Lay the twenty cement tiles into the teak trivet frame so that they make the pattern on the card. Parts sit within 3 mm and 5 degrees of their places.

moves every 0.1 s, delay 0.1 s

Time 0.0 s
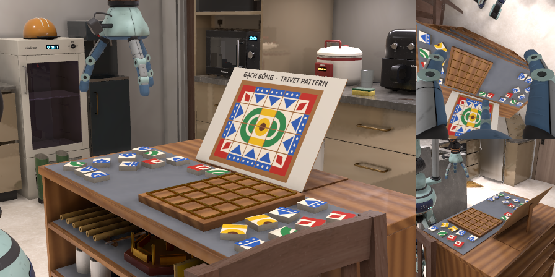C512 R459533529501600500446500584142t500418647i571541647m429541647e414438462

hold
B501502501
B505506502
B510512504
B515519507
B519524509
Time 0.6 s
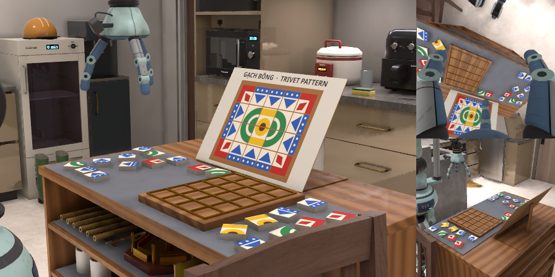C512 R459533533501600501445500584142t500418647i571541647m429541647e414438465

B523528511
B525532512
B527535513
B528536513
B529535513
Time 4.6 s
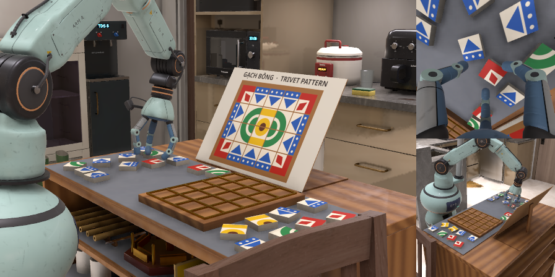C512 R460591630481597482571526566070t500456646i537521647m463521647e444478578

hold
hold
R499510500t500512500i490494500m511494500
R499518499500501500500
R499514499t500512500i489494500m511494500
Rt500502499i498499499m502499499
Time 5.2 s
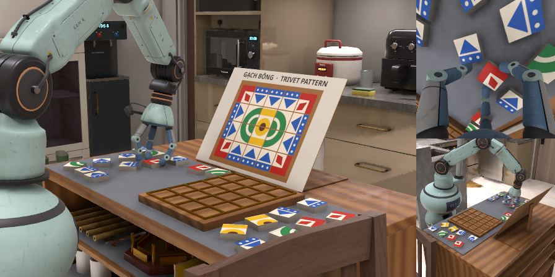C512 R459596630481597482571526565054t500466647i531518647m470517647e445480579

Rt500502499i494497498m505497498
R499500500t500503498i492496497m508496497
R500495500
R501488500500501500500t500504499i490496498m509496498
R505480496500507499500m509497498
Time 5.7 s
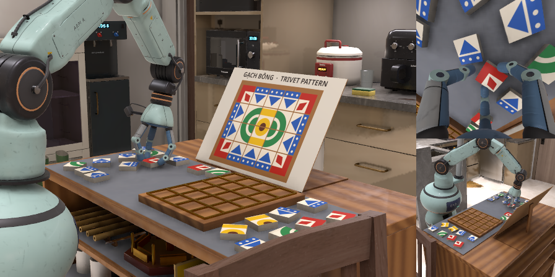C512 R459595630481597482571526565048t500471645i530515646m471515646e445480579

R511476491501514498500t500502500
R522479482501522498500i491498498
R533485473501529499500
R540492468500534499500
R544497465500537500500
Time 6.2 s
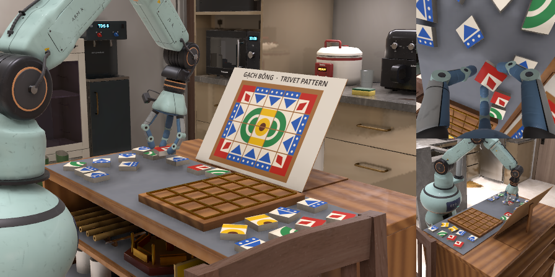C512 R470585621478597492591523534045t500473645i530514646m470514646e448471570

R544500465500537501500
R544500465500536502500
R544500464499536504500
R544500464499536505500
R542500466499534505500
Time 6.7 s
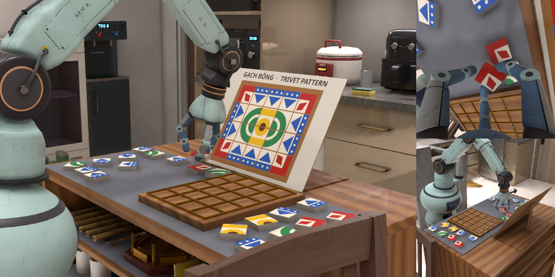C512 R497585601473596510588529462045t500473645i530514646m470514646e462468553

R538500470499531505500
R531500475498525505500
R525501480499520505500
R518502486499515504500
R512502490499510502500
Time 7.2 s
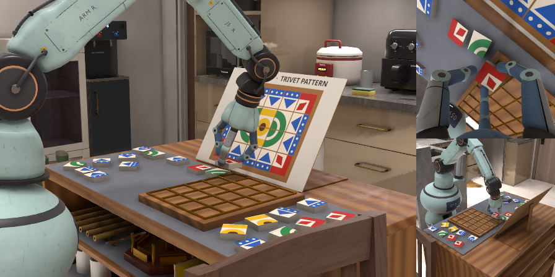C512 R512585589471593520561535429045t500473645i530514646m470514646e470471546

R506501495500505501500
hold
hold
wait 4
R500501500
R499508499
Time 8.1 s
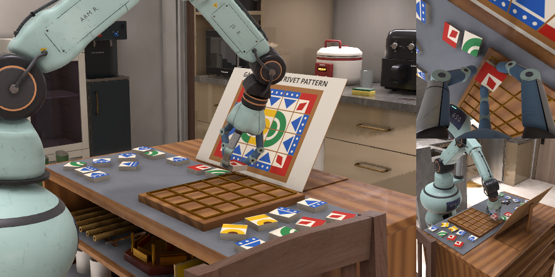C512 R514585588471593522556535425045t500473645i530514646m470514646e472472544

R499515497501500500500
R501513498
R504506499501500500500
hold
hold
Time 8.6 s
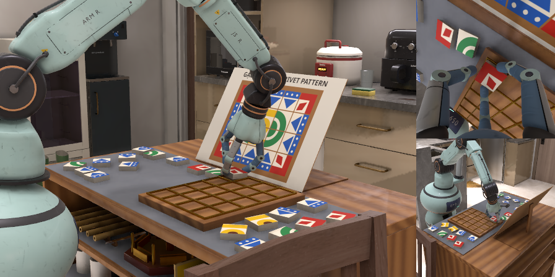C512 R515590587471593523556536425045t500473645i530514646m470513646e474475545

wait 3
Ri492499498m509499498
Rt500495501i496501499m504501499
Rt500488502i504506500m497506500
Rt500484501i508508500m493508500
Rt500487501i509508500m493508500
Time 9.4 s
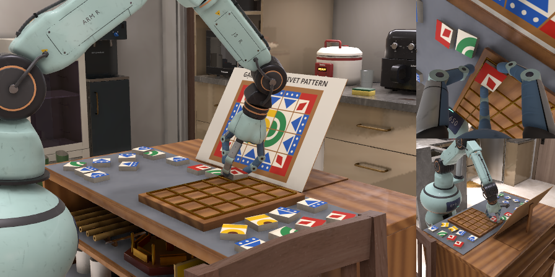C512 R515590587471593523556536425053t500466646i531516646m468516646e475475545

Rm494506500
Ri503502500m497503500
Rm499501500
R500499500
R500493500
R498487502
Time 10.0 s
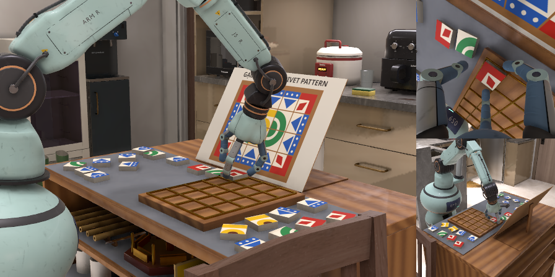C512 R515590587471593523556536425072t500456647i538522646m462522646e474474544

R491485511499499499500
R483487522499498497500
R474492534498497496500
R466496543497496495500
R462499549497496495500
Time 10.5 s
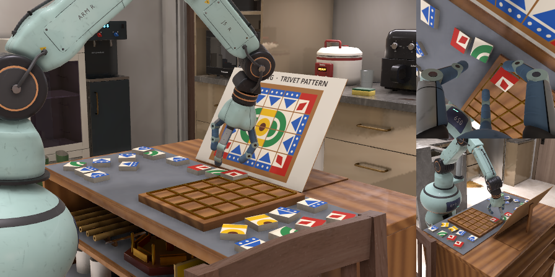C512 R508584595474594521559533426072t500456647i538522646m462522646e468470548

R460500550497496495500
R459500551497495495500
R459500552497495494500
R460500551497495494500
R460500552498495495500
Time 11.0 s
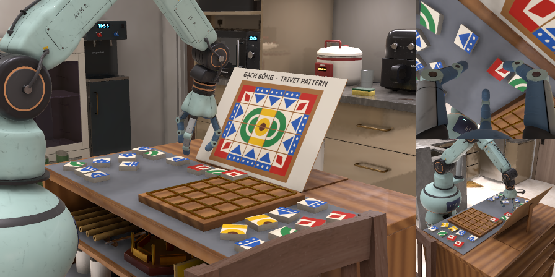C512 R487584622482598513568522430072t500456647i538522646m462522646e455469562

R460500551497496495500
R460501552497496495500
R459500552497495495500
R460500551497495495500
R462502548497495495500
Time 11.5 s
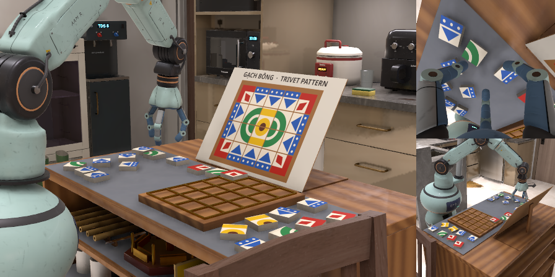C512 R462584653492600505576509436072t500456647i538522646m462522646e439479581

R466505543498496495500
R474511534498497496500
R482517523498497497500
R490518513
R496515505500499499500
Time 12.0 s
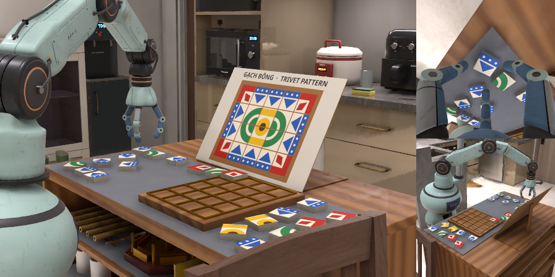C512 R448589671499600500581500441072t500456647i538522646m462522646e431494593

R499508501
hold
R500500500
hold
hold
R499509501500501500500t500507500i494497500m506496500
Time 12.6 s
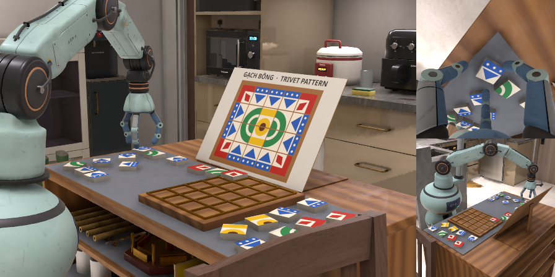C512 R447592671500600500581500441072t500456647i538522646m462522646e431495593

R499517502t500512500i490494500m510494500
R499514501t500512500i490494500m510494500
Rt500511500i490494500m510494500
R500500500t500502499i497498499m503498499
R500499500t500503499i493497498m507496498
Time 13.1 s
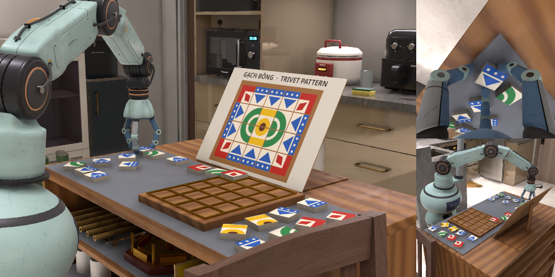C512 R447597672500600500581500441049t500470647i530516647m470516647e431498595

R500494500t500501498i493497497m507497497
R501487499t500502499
R505479494500501500500i493498498
R511476486500502501500
R521480473500503502500
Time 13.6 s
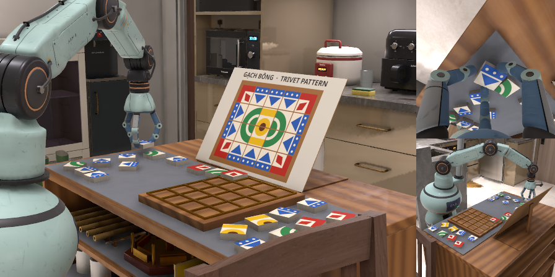C512 R448591670500600500580500440047t500471645i530514646m470514646e431495593

R530488461500503502500
R536494454500504502500
R538498451500504502500
R538499450500504502500
R539499450500504503500
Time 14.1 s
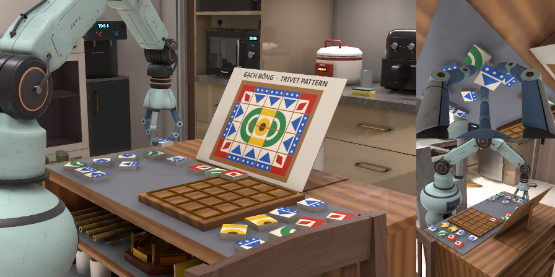C512 R468586645496600501575504434047t500471645i530514646m470514646e443476577

R539499450500503503500
R539500450500503502500
R538500451500504502500
R538499451500504502500
R538499450499504502500
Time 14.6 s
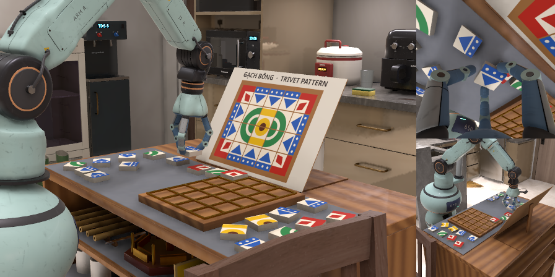C512 R487586621491600503571508430047t500471645i530514646m470514646e452470566

R539500450499504502500
R539500450500504502500
R538500451500504502500
R536500454499503502500
R533500457499503502500
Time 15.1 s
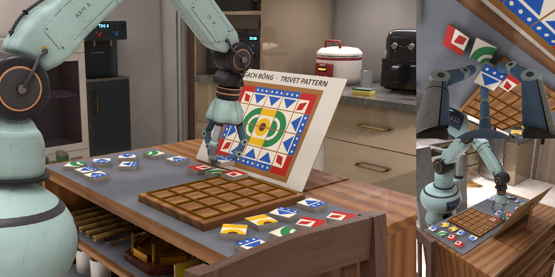C512 R509586594487599504565511425047t500471645i530514646m470514646e462468553

R528500464500503502500
R522500471500502501500
R516500479
R510500487499501500500
R505500494
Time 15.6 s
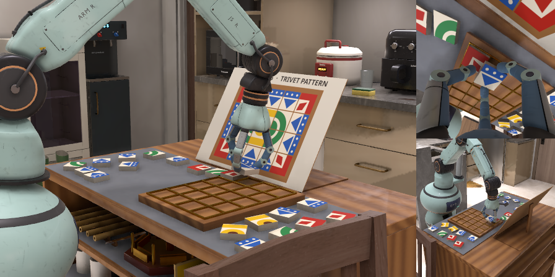C512 R521586578485599504562513423047t500471645i530514646m470514646e470470545

R502501498
hold
hold
hold
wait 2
R500508500500500501500
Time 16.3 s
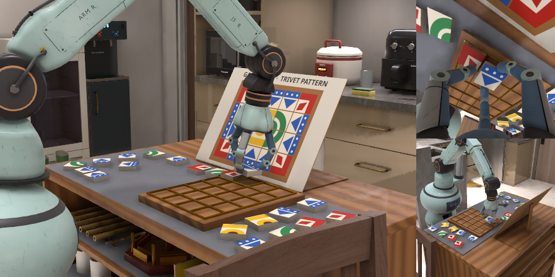C512 R522586577485599504562512422047t500471645i530514646m470514646e471471544

R500516500
R502513500
R504505500
hold
hold
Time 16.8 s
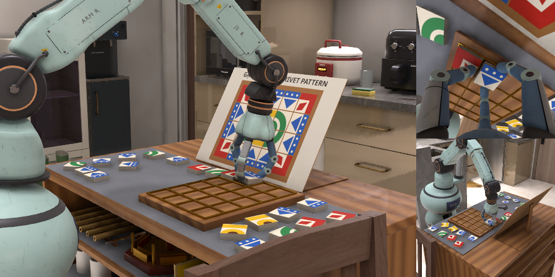C512 R523591577484599504561513422047t500471645i529514646m469514646e473474545

R501500500
hold
hold
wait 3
Rt500495501i499502500m503502500
Rt500488502i505506501m497506501
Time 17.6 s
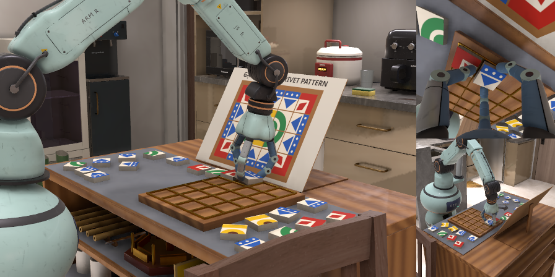C512 R523591577484599504561513422047t500471645i529514646m469514646e473474545

Rt500485502i509508501m493508501
Rt500489501i509508501m493508501
Ri506504500m494504500
Rm498502500
hold
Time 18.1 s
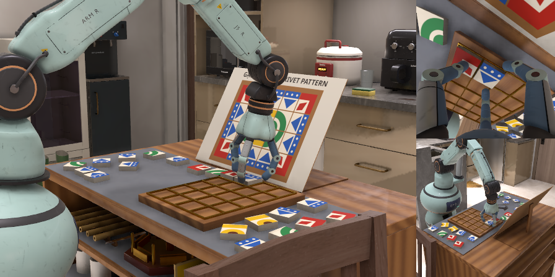C512 R523591577484599504561513422072t500456647i538522647m462522647e473474545

R500498500
R500493500m500499500
R497488502500499500500
R489487509500496500500
R480489517500494499500
R470493526501491498500
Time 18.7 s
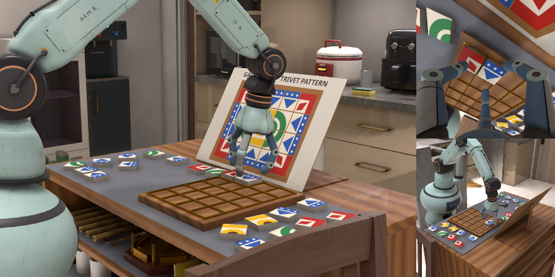C512 R520586580484599503564513425072t500456647i538522646m461522647e469470546

R462497532502488498500
R458499536502486498500
R455499538501486497500
R455500537501486497500
R455500538501485498500
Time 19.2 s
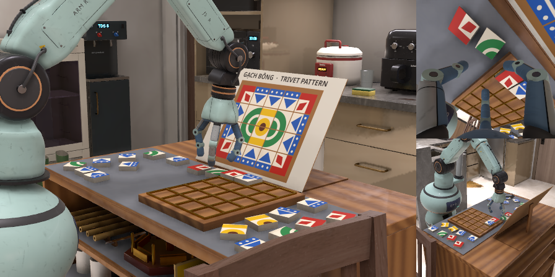C512 R501585595488599502579511440072t500456647i538522646m461522647e459465552

R456500538501485498500
R455500538501486498500
R455500537501486498500
R455500537501485498500
R455500538501485498500
